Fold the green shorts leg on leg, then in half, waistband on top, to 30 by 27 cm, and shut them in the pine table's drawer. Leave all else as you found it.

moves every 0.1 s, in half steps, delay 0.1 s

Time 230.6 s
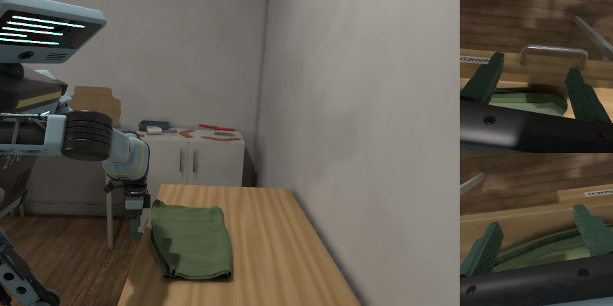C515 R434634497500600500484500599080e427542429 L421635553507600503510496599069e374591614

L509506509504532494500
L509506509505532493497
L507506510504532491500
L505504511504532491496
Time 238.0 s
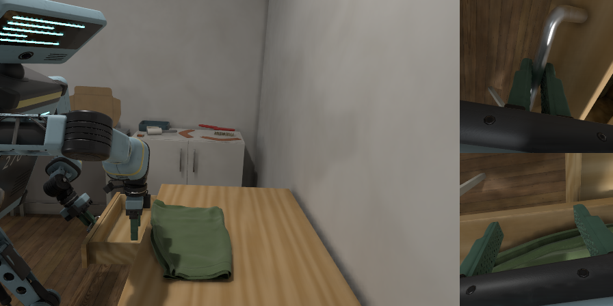C515 R434634497500600500484500599080e427542429 L376667560562578503578438506011e334588627

L491504500
hold
hold
L491504500
L487504500
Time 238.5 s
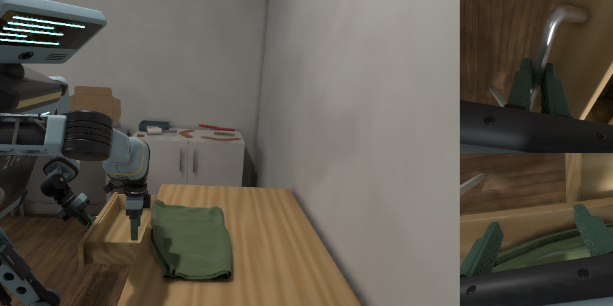C515 R434634497500600500484500599080e427542429 L375667560562578503578438506011e334588627

L482504500
L482504500
L482504500
L482504500503502501500
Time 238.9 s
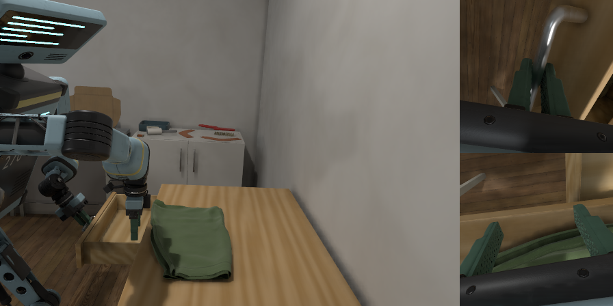C515 R434634497500600500484500599080e427542429 L373667560562578503578438506011e333588627

L482504500
L484504499
L484504499
L484504499
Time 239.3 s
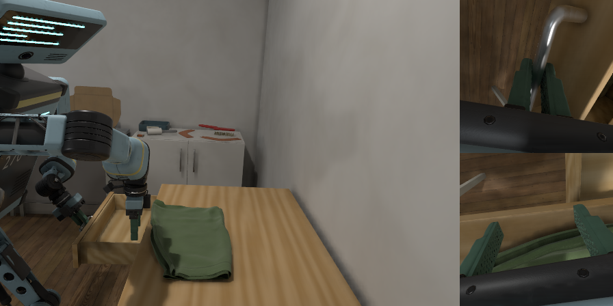C515 R434634497500600500484500599080e427542429 L370667560562578503578438505011e332588627

L482504500
L482504500
L482504500
L482504500
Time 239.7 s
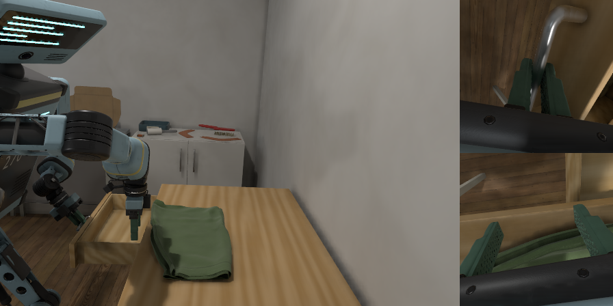C515 R434634497500600500484500599080e427542429 L368667560562578503578438505011e331588627

L482504500
L484504499
L484504499
L482504500
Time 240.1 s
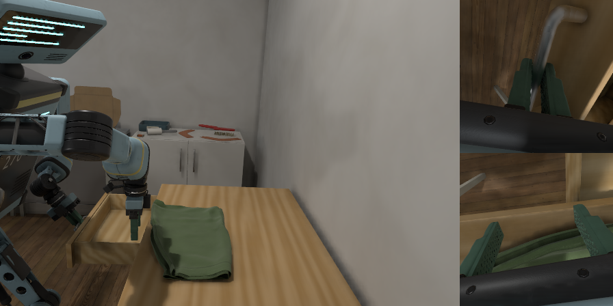C515 R434634497500600500484500599080e427542429 L365667560562578503578438505011e330588627

L482504500
L482504500
L482504500
L482504500
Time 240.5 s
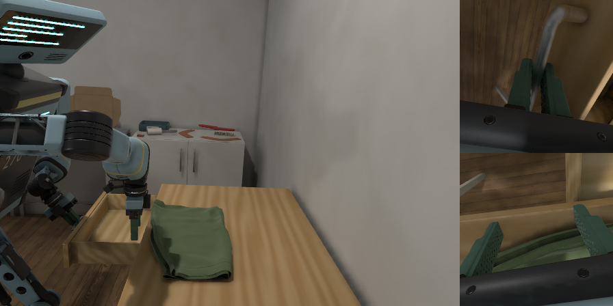C515 R434634497500600500484500599080e427542429 L363667560562578503578438505011e329588627

L484504499
L482504500502502504500
L482504500
L482504500
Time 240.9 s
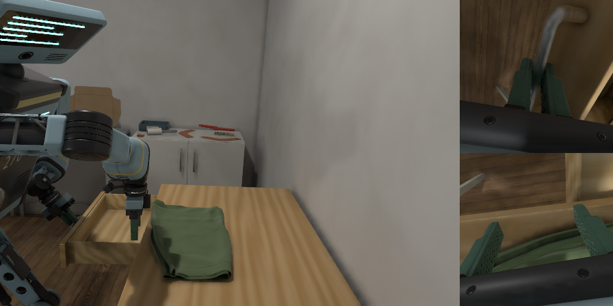C515 R434634497500600500484500599080e427542429 L360667559562578503578438505011e328588627

L482504500
L482504500
L482504500
L482504500
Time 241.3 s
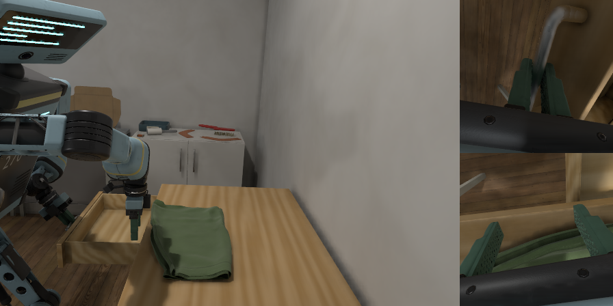C515 R434634497500600500484500599080e427542429 L358667559562578503578438505011e327588627

L482504500
L482504500
L482504500
L482504500501502502500
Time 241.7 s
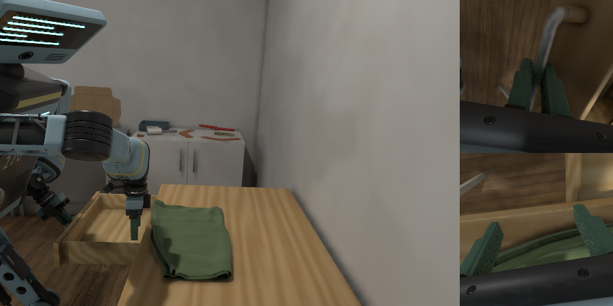C515 R434634497500600500484500599080e427542429 L355667559562578503578438506011e326588626

L482504500
L482504500
L484504499
L482504500
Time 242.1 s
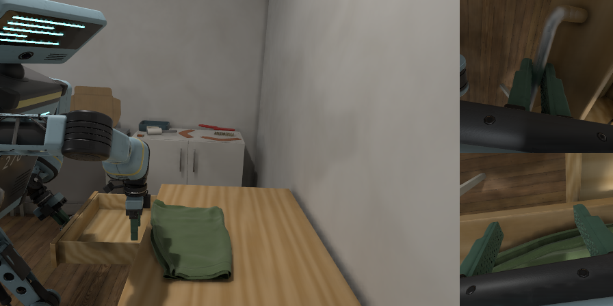C515 R434634497500600500484500599080e427542429 L353667559562578503578438506011e324589626

L482504500
L482504500
L482504500
L482504500
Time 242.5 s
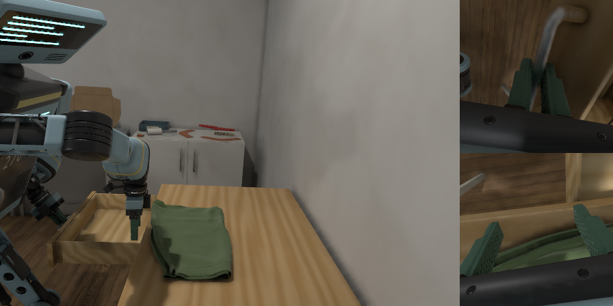C515 R434634497500600500484500599080e427542429 L350667559562578503578438506011e323589626

L483504502
L483504502
L482504500
L482504500
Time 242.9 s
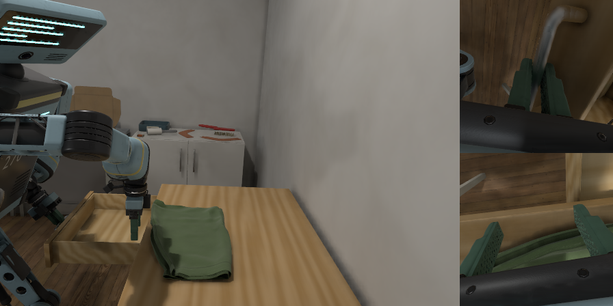C515 R434634497500600500484500599080e427542429 L348667559562578503578438506011e322589626

L482504500
L485504501
L485504501
L485504501
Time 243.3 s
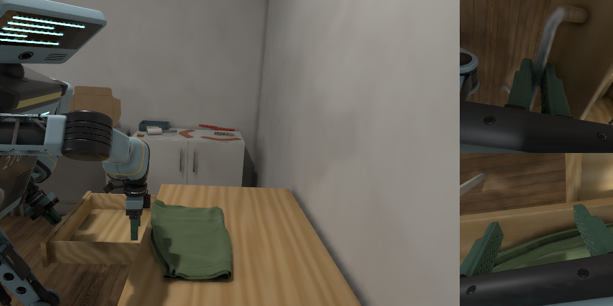C515 R434634497500600500484500599080e427542429 L345666559562578503578437506011e321589625

hold
hold
hold
L500500500500500500500
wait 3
L500500500500500500515
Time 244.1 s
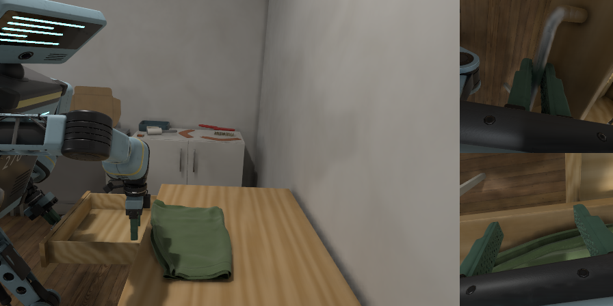C515 R434634497500600500484500599080e427542429 L344666559562578503578437506011e321589625

hold
hold
hold
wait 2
R510492493500514500500 L479476502501502502500
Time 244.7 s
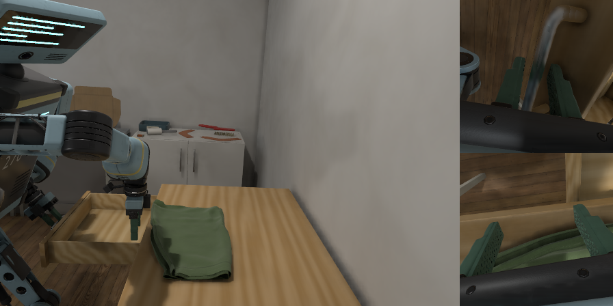C515 R434634497500600500484500599080e427542429 L344666559562578503578437506026e321589625

R519486488501528497497 L460454509503502501504
R522482486501534497500 L469454536503502496500
R520484487501534497500 L487466567501502493505
R521484489501534497500 L497472587501502493500
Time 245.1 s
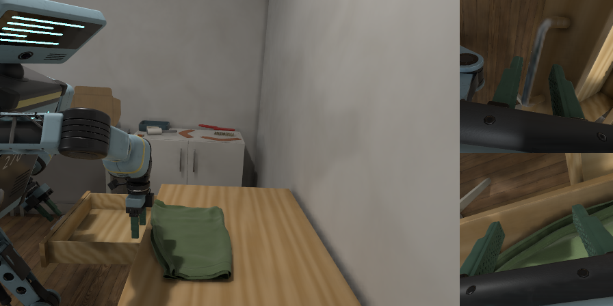C515 R438631494501600500505500600077e427540427 L338658564563577503577437504032e319583628

R520484490501534497500 L500472592502502495500
R516486492501534497500 L504466595503502496500
R513486495501534497497 L506462596
R512486496504532498497 L512462593502502499500
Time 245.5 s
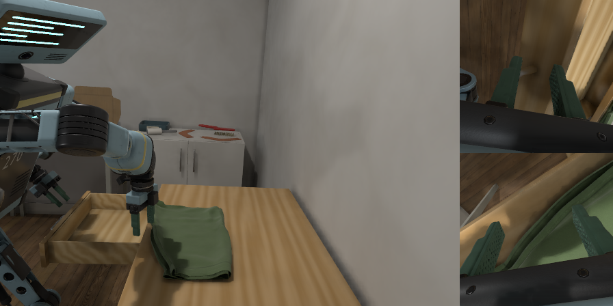C515 R442628492503600500530499595077e427538425 L339651585566575503575434502032e325562636

R513488498504532498500e498486496 L515462587
R511488499504534498500 L523468567503502501500
R511486499504534498500 L532476544503502501504
R512488496504532498500 L544482525505504504500
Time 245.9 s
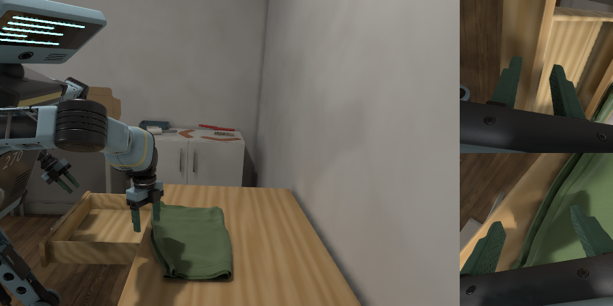C515 R445625492505600502554496584074e427536424 L343644601566575503576434500035e332542638

R512488496504532498500 L556488514505506509500
R511488499504534500500 L570492509504506512500
R511488499504534500500 L582494510504506512505e504450491
R511488499504532498500 L590494512505506513500e503458489
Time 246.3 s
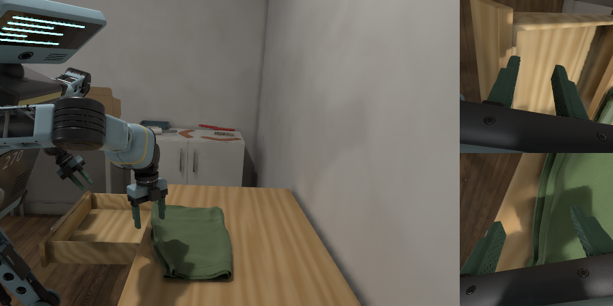C515 R447622492506600503573493568074e426534422 L356642605560580503580440494041e335531637

R511488499504532498500 L595494514505506513500
R511488499504534498500 L595494514504506512500
R511488499504534498500 L592492513505506511505
R509488500504532498500 L586488510506508512500
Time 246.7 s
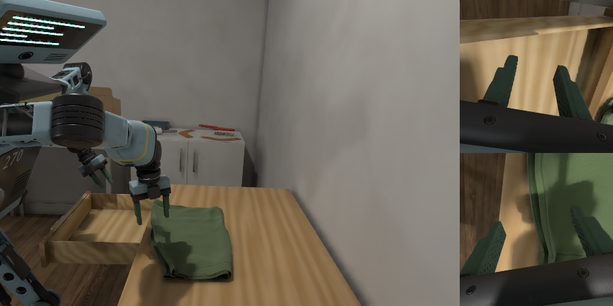C515 R449619491509600504588490546074e426533421 L377641608553585502584448488046e337523635

R509490500504532498500e497488499 L579486505505510513503
R510490497504534500500e498486505 L577482497506514515500
R508488498504534500500e497488499 L577478488507516514504
R508490498504532498500 L577474474507518514500
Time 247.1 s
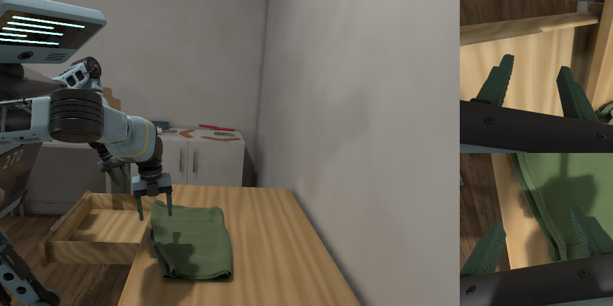C515 R451617491510599504597489522074e426530422 L394637608544590502588458478053e347519633

R509490500504532498497 L577470465507520514503
R508492498504534498500 L575468457507520514500
R508490498504532498500 L569468455506518512504
R506492499502526499500 L553476464505514511500
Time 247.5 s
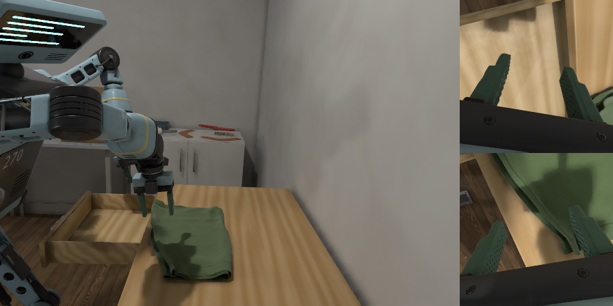C515 R453615491513599504599487497071e425529421 L411631601534594502588469463060e372507620

R503496501502518499500 L536482475504510507500e545474443
R501496502502514499500 L529484483503508505500e524482463
R502496499502514499500 L528484484503510505500e514486475
R502494499502516499500 L530484480503510505500e505492488
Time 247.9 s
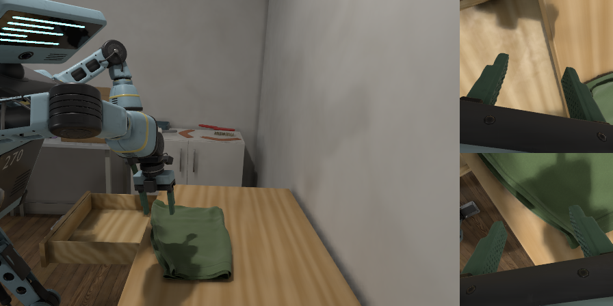C515 R454613491514599504598487482071e425528422 L419627595528596502586476455060e384501606

R504496498503518501500 L533484476503508505503e501498497
R503496501503520501500 L535482475503508505500e499498498
R504494500502522499500 L536478470503510505505e501498497
R502494499502526499500 L543472462501514506500e504500495
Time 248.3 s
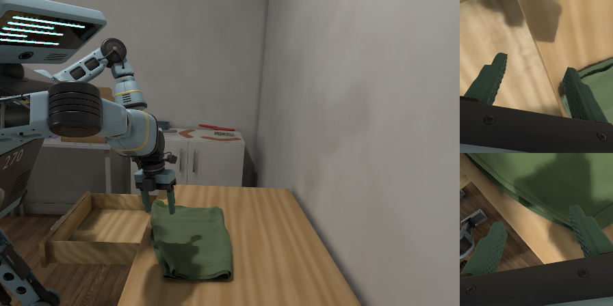C515 R455613491514599503594487468071e425527422 L426623590525597502583480449065e385499604

R504492500504530498500 L552468453502516508500e505508504
R504494500504532498500 L553468446502516508500e505524518
R503494501504534498500 L551466442504516507504e506534524
R500494500504534498500 L551462442504516507500e514538518
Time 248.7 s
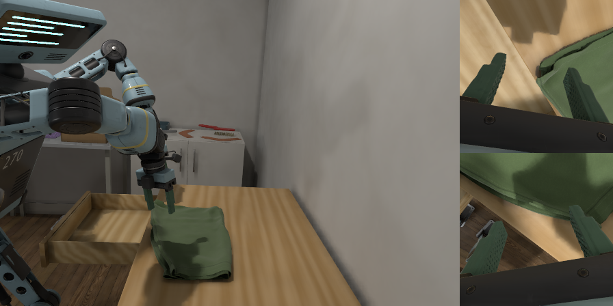C515 R456611491516599502584487447071e425525423 L438616579520598501578485439069e386502605

R499496498504530498500 L542466447501514506500e518534509
R502494499502516499500 L526478467501508502500e511518503
hold
L500500500500500500500
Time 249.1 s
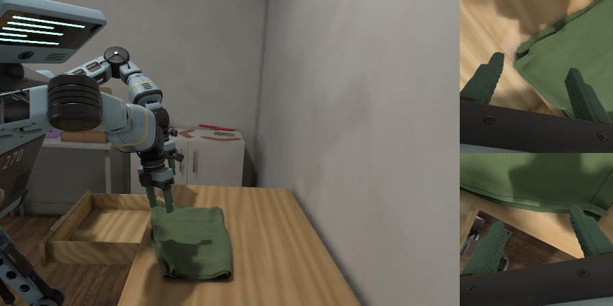C515 R456610490517599501573488433071e424524423 L445610570517599502573489432069e389508607

R501498502500500500500
R500500500
hold
B499503496
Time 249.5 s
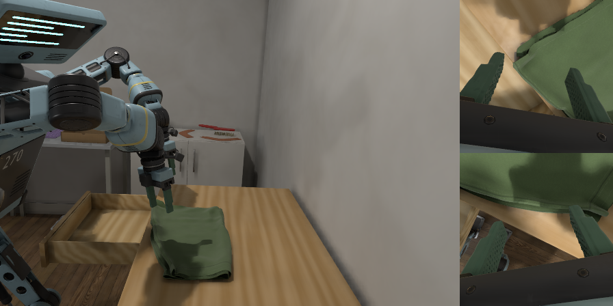C515 R455610491517599501573488433071e424524423 L445610570517599502573489432069e389508608

B497507490
B495512484
B493516479
B491520473
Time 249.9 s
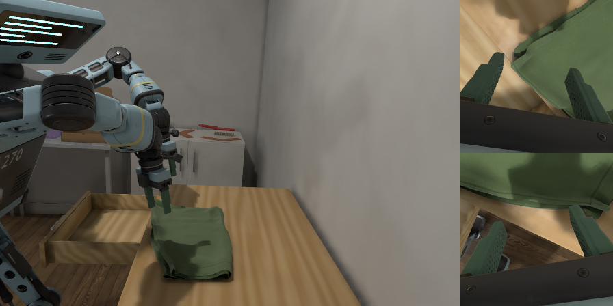C515 R454610489517599500571488430071e421524423 L446610570517599501570489430069e391508609

B490524467
B489528462
B488531459
R501500502 B487534456
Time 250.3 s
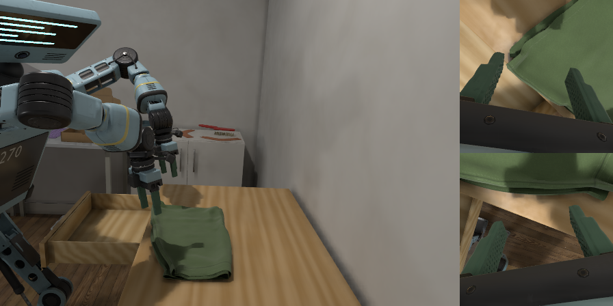C515 R448610487517599499563488423071e409524425 L449610567517599499562489423069e397508612

B486535453
B486536451
B486537450
B486538450
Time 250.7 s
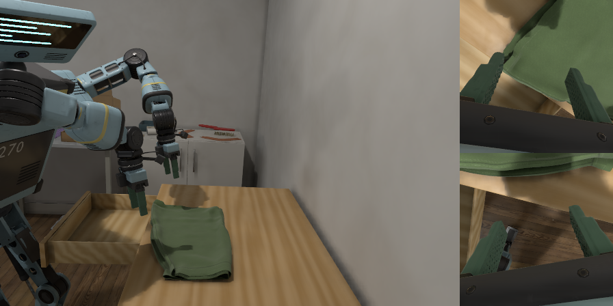C515 R439610485517598496551488415071e392524429 L452610564517599497551489414069e407508616

B486538450
B486536452
B486534454
B487532457
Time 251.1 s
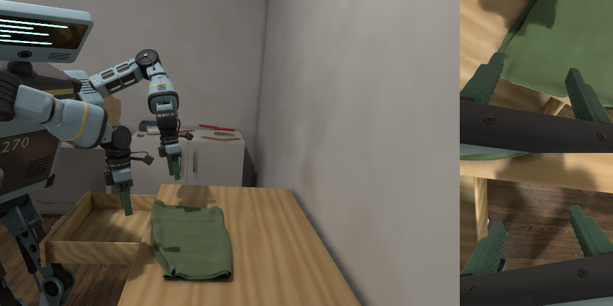C515 R430610485516599494538488408071e375524436 L455610561516599494537489408069e419508618

B488530460
B490527464
B491523469
B492519475
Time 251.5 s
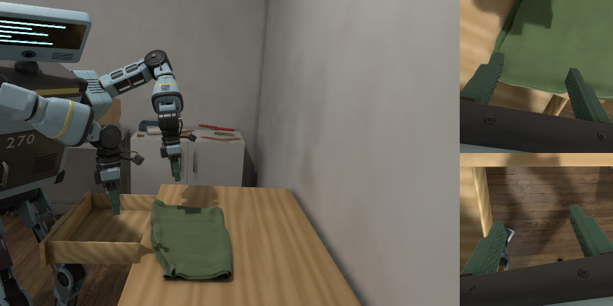C515 R423610485515598492527488404071e362524443 L457610558515599492526489404069e428508619

B494514480
B496510486
B498505492
hold
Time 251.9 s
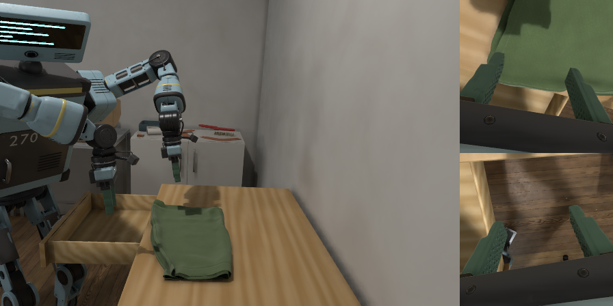C515 R420610485515598491521488403071e356524448 L458610556515599492521489403069e433508619

hold
hold
hold
hold
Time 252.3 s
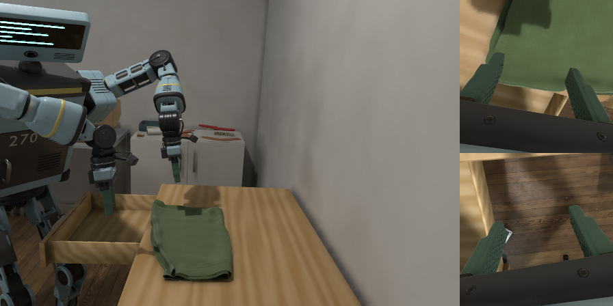C515 R420610485515599491521488403071e356524448 L458610556515599492520489403069e433508619

hold
L501498502
L505496506499502498500
L509494513
L512492519501504497500
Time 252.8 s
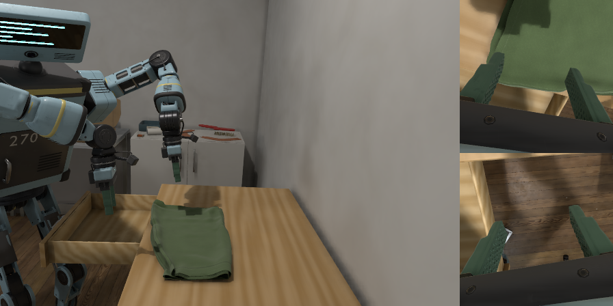C515 R420610485515599491521488403071e356524448 L458610556515598491520488403069e433508620

L514488522500506496500
L517486525499506494500
L520484530499506494500
L521484536499508494500
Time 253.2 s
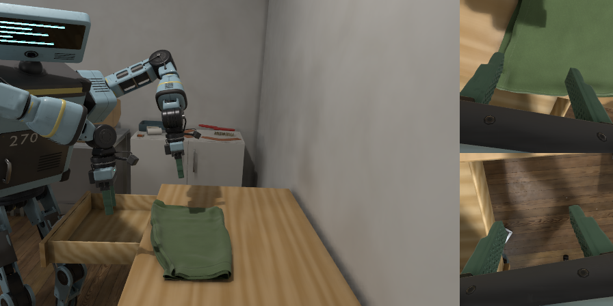C515 R420610485515599491521488403071e356524448 L461607561518598490516487402069e431508625

L518484540499510494500
L519482542498512492500
L518482545498512492500
L517484545498514492500
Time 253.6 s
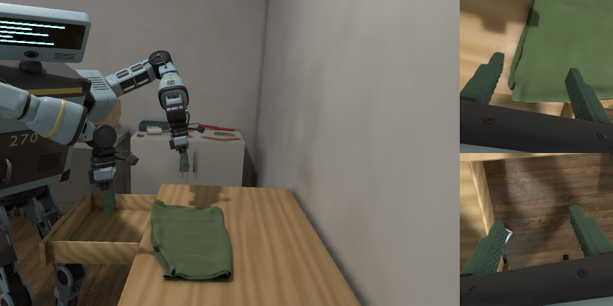C515 R420610485515599491521488403071e355524448 L466604570522597487507485401069e428508636

L514488545497516490500e477526566
L511490544497516490500e475534569
L508492541497518490500
L503496537496520488500
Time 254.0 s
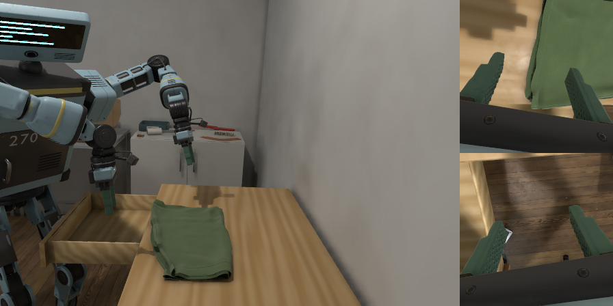C515 R420610485515599491521488403071e355524448 L469601579527595482495483402069e423514651

L503498532495520489500
L506500533495518489500e469560558
L514500536495514491500e471568553
L522504538496506493500
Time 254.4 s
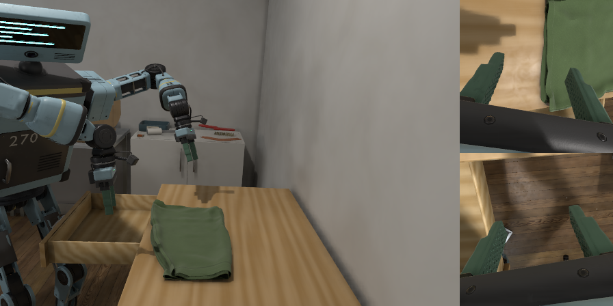C515 R420610485515599491521488403071e355524448 L470600587532591474479480404069e416524664

L528506542
L527510540498498501500
L525512535496496505500e488564515
L522518525495498507500e490570512
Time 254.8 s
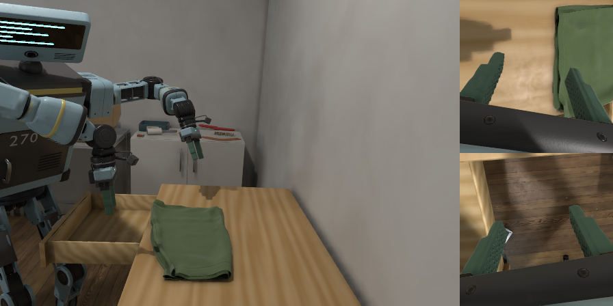C515 R420610485515599491521488403071e355524448 L475601595534590471476479405069e411538672

L519524515495502507500
L517528503495504507500e506570490
L521526489493502508500e510582484
L528534476489498510500e521588467
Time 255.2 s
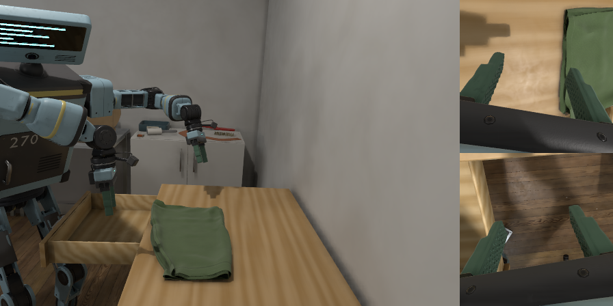C515 R420610485514599491521488403071e355525448 L479606599529590467477474406069e410552673

L535548471489490514500e525582458
L543542465489482514500e530572449
L541542452489478517500e535566437
L539538440490478516500e539558426
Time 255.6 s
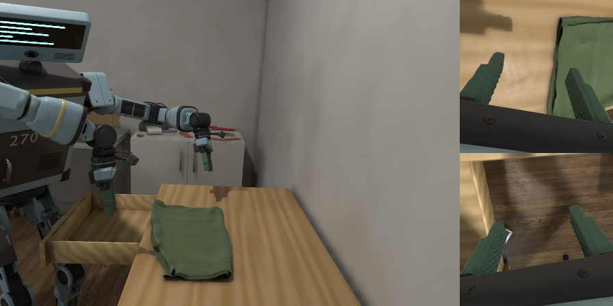C515 R420610485514599491521488403071e356524448 L487614593523589461486464408069e416570664

L534534426495482516500e541546418
L529528416497486517500e545534412
L524516407498490514500e545522407
L520508402502492513500e541510405
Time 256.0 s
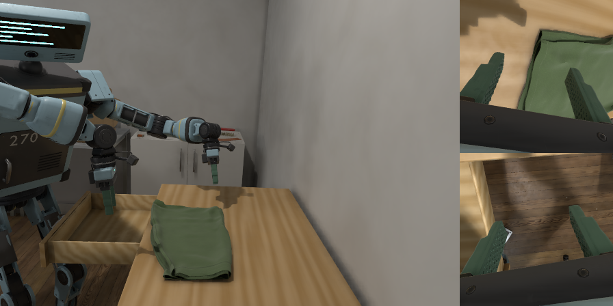C515 R420610485514599491521488403071e356524448 L495621577516590459504458409069e425580646

L514498401505494511500e539498401
L509490399507496510500e535490401
L504482403510498506500e529480404
L502476407513502503500e525472404
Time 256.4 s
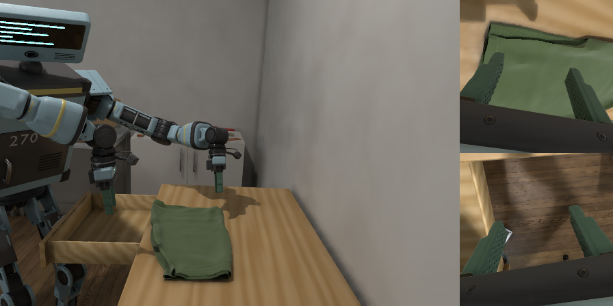C515 R420610485514599491521488403071e356524448 L498621555509592463511462408069e434580624

L498468413513502500500e522466408
L496466421515502499500e516462413
L497460428516502496500e512456418
L496454435517502494500
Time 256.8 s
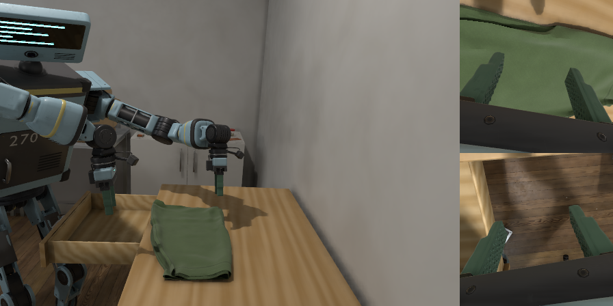C515 R420610485514599491521488403071e356524448 L498615536508596473510472405069e439573604

L494452445517502494500
L495450451516502492500
L496452457515500490500
L496452462513498491500
